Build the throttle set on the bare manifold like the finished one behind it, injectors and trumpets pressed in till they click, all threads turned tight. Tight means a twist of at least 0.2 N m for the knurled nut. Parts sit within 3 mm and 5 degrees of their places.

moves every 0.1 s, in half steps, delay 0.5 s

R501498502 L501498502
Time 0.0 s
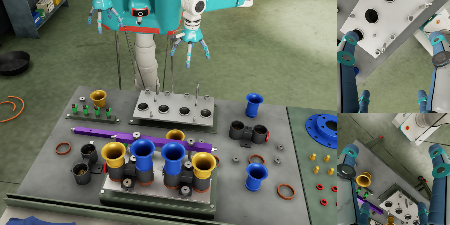C543 R431654560500600501599500484126t500427623i572500623m500572623r428500623e361610575 L522660506500600499401500516126t500573623i573500623m500427623r427500623e576618555

hold
R502498496497502499500
R506500490493502495500
R509504483489504493500 L499496503
R511506475483506491500e495500503
R515504466480508489500e496494505
R521502460476506486500e496494505
R524500454471506482500e493500504
R527496447467504480500e491498505
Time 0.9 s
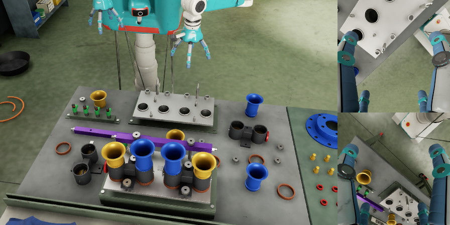C543 R432655557503600496598497482126t500427623i572500623m500572623r428500623e361610575 L522660506500600499401500516126t500573623i573500623m500427623r427500623e576618555

R531490442464500477500e491498505
R536480442460496475500e491500505 L501498502
R540470445456492472500e491496508
R544460449453488472500e491494508
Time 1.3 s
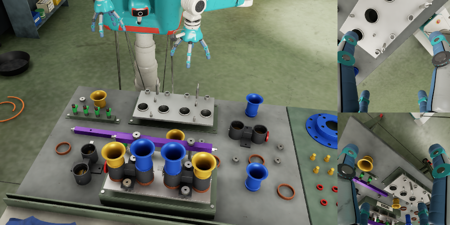C543 R436656547513597478596483479126t500427623i572500623m500572623r428500623e360609575 L522660507500600499401500516126t500573623i573500623m500427623r427500623e576618555

R548452458452480470500e491496508
R552446470452472470500e486500508
R552442486453466474500e490502506
R554444506454460476500e491496508
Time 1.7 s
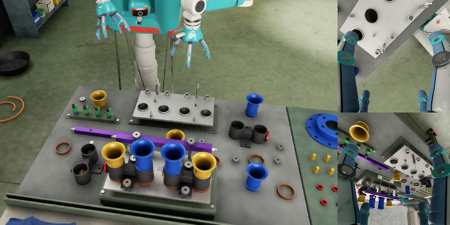C543 R445652534531582452591460490126t500427623i572500623m500572623r428500623e358609577 L522660506500600499401500516126t500573623i573500623m500427623r427500623e576618555

R555450526456454479500e491496508
R551458549457448486500e489496509
R544470567460442491500e489500509
R538486585462436499500e491498508
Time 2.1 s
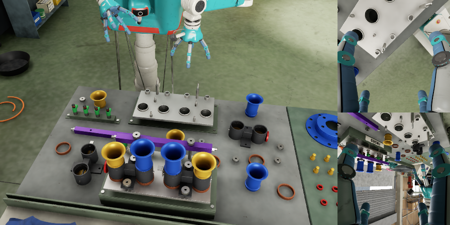C543 R456641526557552436579444524126t500427623i572500623m500572623r428500623e356608578 L522660506500600499401500516126t500573623i573500623m500427623r427500623e576618555

R531498598459432505500e492496507
R521506604456430512500
R511514607453426518500
R503518600446426522500
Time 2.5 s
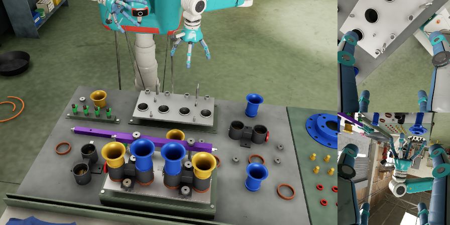C543 R468631536584525452554450568126t500427623i572500623m500572623r428500623e354607580 L522660506500600499401500516126t500573623i573500623m500427623r427500623e576618555

R490524587443428526500e511488498
R479530572443430529500e511492496
R467540554442434531500e513490495
R457544537443438533500e514488496
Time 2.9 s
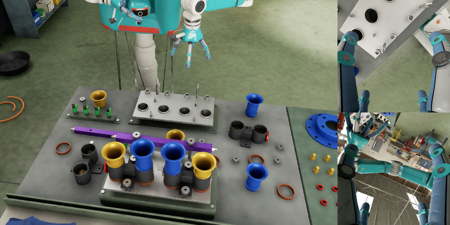C543 R473633559597524494511480597126t500427623i572500623m500572623r428500623e353606581 L522660506500600499401500516126t500573623i573500623m500427623r427500623e576618555

R448544518447442536500e512488497
R442542504450448538500e512488497
R437538488453454539500e512488497
R438530476458462539500e512490497
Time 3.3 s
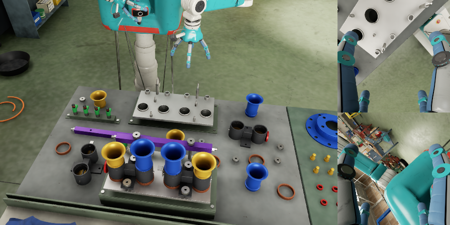C543 R468641575583548527459520589126t500427623i572500623m500572623r428500623e356603581 L522659506500600499401500516126t500573623i573500623m500427623r427500623e576618555

R439522471462466538500e511490498
R443512466467472535500e511490498
R447506464471476533500e511492498
R450500466474480531500e511492498
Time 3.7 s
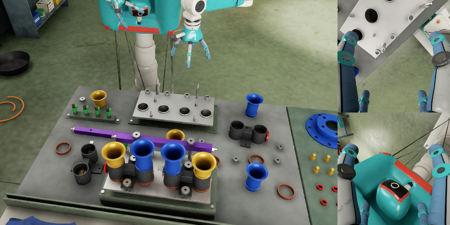C543 R455651576553579531422531554126t500427623i572500623m500572623r428500623e358600580 L522659506500600499401500516126t500573623i573500623m500427623r427500623e576618555

R458496471478486529500e509492499
R466492473480488525500e511492498
R474492478485492518500e506496499
R479492484489494513500e503496501
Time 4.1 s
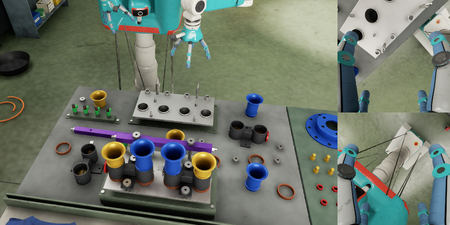C543 R441655568524596516406519528126t500427623i572500623m500572623r428500623e360599580 L522660506500600499401500516126t500573623i573500623m500427623r427500623e576618555

R485494490493496508500e504498500
R493496495496498505500e502500499
hold
hold
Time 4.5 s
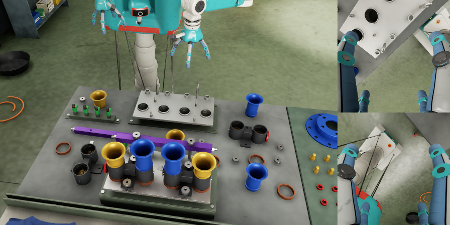C543 R433655561505600503401504517126t500427623i572500623m500572623r428500623e362597580 L522660506500600499401500516126t500573623i573500623m500427623r427500623e576618555

hold
hold
R500496504
R500494504
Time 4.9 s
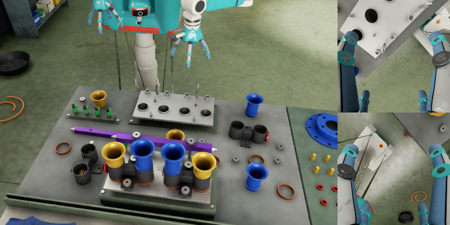C543 R431654559500600500401500515126t500427623i572500623m500572623r428500623e362597580 L522660506500600499401500516126t500573623i573500623m500427623r427500623e576618555

hold
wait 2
R485502495
R467506487
R448510479
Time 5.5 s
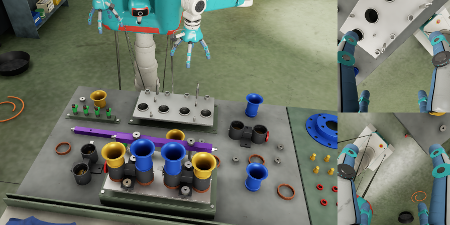C543 R431654560500600500401500515126t500427623i572500623m500572623r428500623e362597580 L522660506500600499401500516126t500573623i573500623m500427623r427500623e576618555

R432514470
R420522466
R411530462
R411536462499500503500
R413538462
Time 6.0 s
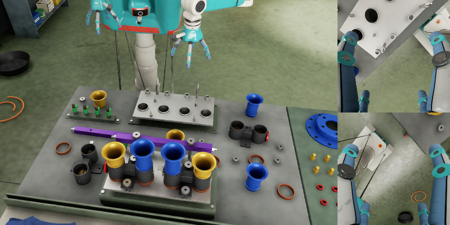C543 R426655557500600500401500515126t500427623i572500623m500572623r428500623e357599582 L522660506500600499401500516126t500573623i573500623m500427623r427500623e576618555

R422538465
R429538470e474520520
R445530477
R463520484
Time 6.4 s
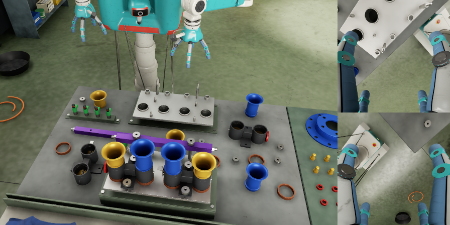C543 R408661549501600500401500515126t500427623i572500623m500572623r428500623e345606588 L522660506500600499401500516126t500573623i573500623m500427623r427500623e576618555

R482510492
hold
hold
hold
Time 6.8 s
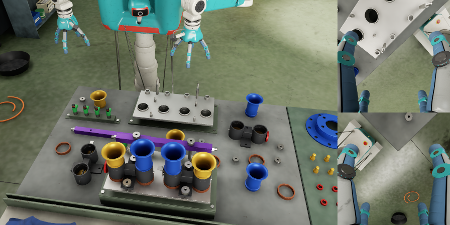C543 R391670542500600500401500515126t500427623i572500623m500572623r428500623e340611592 L522660506500600499401500516126t500573623i573500623m500427623r427500623e576618555

hold
hold
B497500506
B492500517
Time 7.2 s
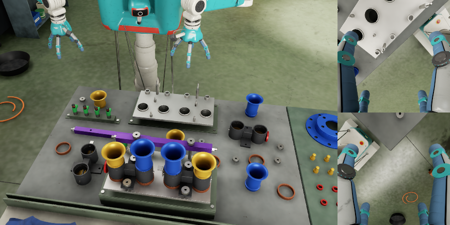C543 R388673540499600500401500515126t500427623i572500623m500572623r428500623e339612592 L522660506500600499401500516126t500573623i573500623m500427623r427500623e576618555

B487500530
R503494505 L504494507 B482501541
B477501552
L501498502 B473502565
R501498502 L502498503 B470503576
R501498502 L502498503 B467504588
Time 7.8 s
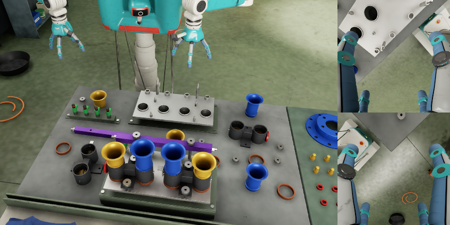C543 R390673540500600500401500512126t500427623i572500623m500572623r428500623e341612590 L526660510500600500401500513126t500573623i573500623m500427623r427500623e580618563

R503498501 B465505599
B465506603
L501498502 B467508601
R499498498 B468510600
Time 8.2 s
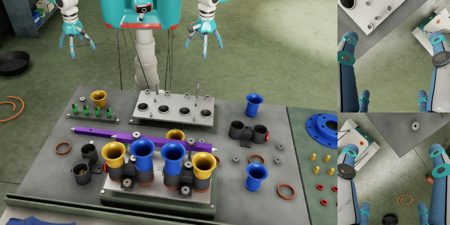C543 R403673542500600500400500499126t500427623i572500623m500572623r428500623e348612585 L542660530500600499400500501126t500573623i573500623m500427623r427500623e588618590

B470512597
B474514591
B479516581
L500498496 B483517573
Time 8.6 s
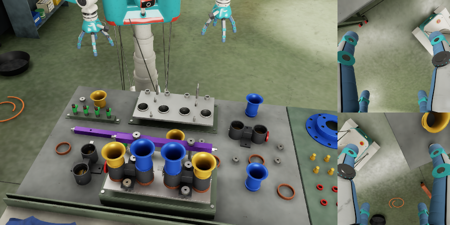C543 R424673546499600500402499479126t500427623i572500623m500572623r428500623e362612576 L562660563500600499402500480126t500573623i573500623m500427623r427500623e596618633

B487518562
R498498501 L499498498 B492519550
hold
R500498500 L501500497 B505522519
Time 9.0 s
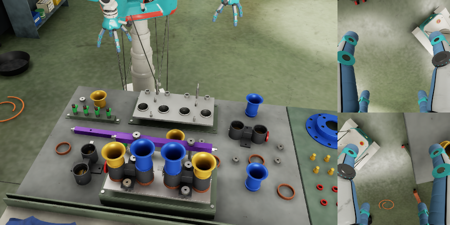C543 R443672553500600500408499460126t500427623i572500623m500572623r428500623e375612570 L575659596500600499408500461126t500573623i573500623m500427623r427500623e595618668

B514523503
R498500497 L500498496 B523523485
B530522478
R497498499 B537522477
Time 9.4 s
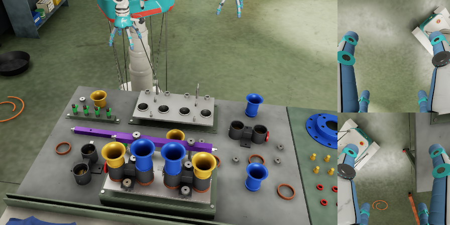C543 R455672556500600499414500450126t500427623i572500623m500572623r428500623e385612565 L580659614500600499413500451126t500573623i573500623m500427623r427500623e593618687

B544521477
B551520477
L500500496 B557519477
B562518476
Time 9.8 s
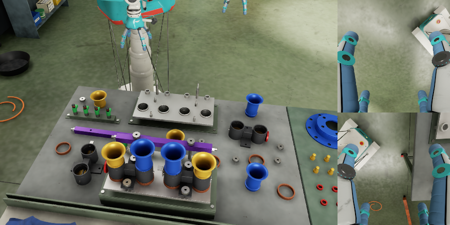C543 R465673549500600500417499445126t500427623i572500623m500572623r428500623e395612554 L588659614500600499416500446126t500573623i573500623m500427623r427500623e597618685

B565516476
B569515476
B572514476
B571513476
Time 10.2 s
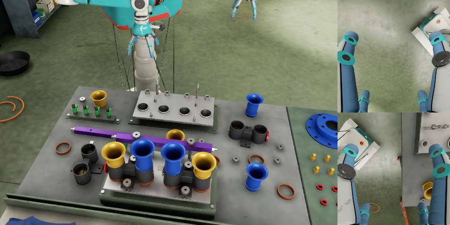C543 R476672532500600500417500445126t500427623i572500623m500572623r428500623e407612536 L599659598500600499416500446126t500573623i573500623m500427623r427500623e609618666

B571511476
B570510475
B567509475
R498498501 B562508475
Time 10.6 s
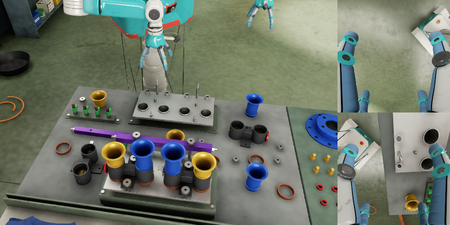C543 R492672508500600500417500445126t500427623i572500623m500572623r428500623e422612511 L614659573500600499416500446126t500573623i573500623m500427623r427500623e624618642

B558507475
B552506475
B545505475
B538505475
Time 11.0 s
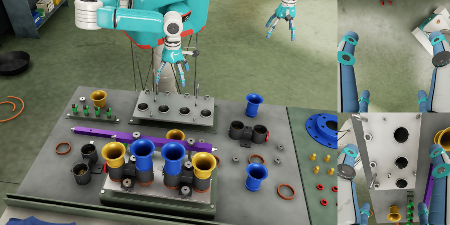C543 R508673483500600500417500445126t500427623i572500623m500572623r428500623e438612487 L630660548500600499416500446126t500573623i573500623m500427623r427500623e640618617

B531504474
B522504474
B513504476
B506503483
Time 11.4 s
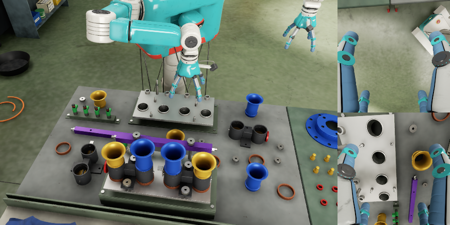C543 R520673463500600500417500445126t500427623i572500623m500572623r428500623e450612468 L643660528500600499416500446126t500573623i573500623m500427623r427500623e652618599

B502502486
B501501484
R500498500 B501501477
B501500469
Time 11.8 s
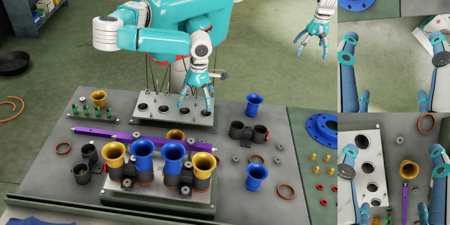C543 R524673454499600500415499447126t500427623i572500623m500572623r428500623e451612463 L648660516500600499415500448126t500573623i573500623m500427623r427500623e658618587

B501499461
R498498501 B501498455
L499498498 B501496449
B500494442
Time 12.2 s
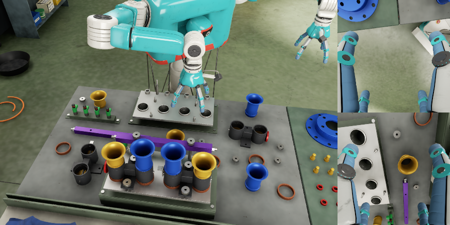C543 R518673454500600500413499451126t500427623i572500623m500572623r428500623e446612467 L645660510500600499412500452126t500573623i573500623m500427623r427500623e658618580

R498498501 B500493436
L498498501 B501490432
B501488428
R499498498 B501485427
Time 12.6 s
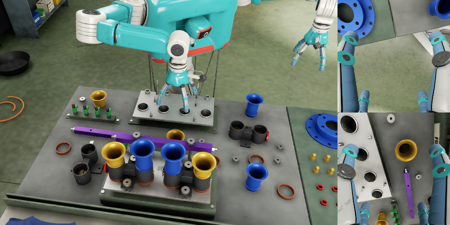C543 R503673456500600500407499462126t500427623i572500623m500572623r428500623e433612478 L637659496500600499407500463126t500573623i573500623m500427623r427500623e658618561

B501483427
R498498501 B500480431
L499498498 B498477433
B497474430
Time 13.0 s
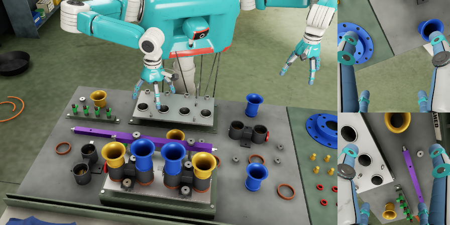C543 R480672462500600500402499482126t500427623i572500623m500572623r428500623e415612499 L619660474500600499401500483126t500573623i573500623m500427623r427500623e653618532

B497471426
R497498499 B497468428
B497465430
B498462432
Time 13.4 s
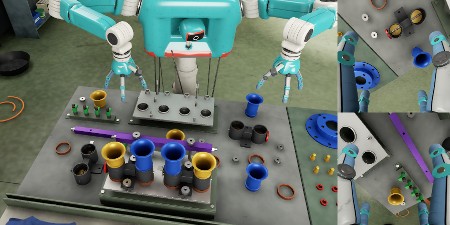C543 R455673474500600500400500506126t500427623i572500623m500572623r428500623e401612525 L592660451500600499400500507126t500573623i573500623m500427623r427500623e640618500

B500459433
L498498501 B502457436
B503455445
B505453455
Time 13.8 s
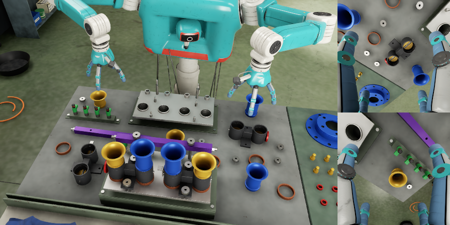C543 R435673491500600500404500528126t500427623i572500623m500572623r428500623e394612553 L564660438500600499404500530126t500573623i573500623m500427623r427500623e622618475

B506451465
B506449480
R501498497 L502498499 B506447493
L510496501 B505447496
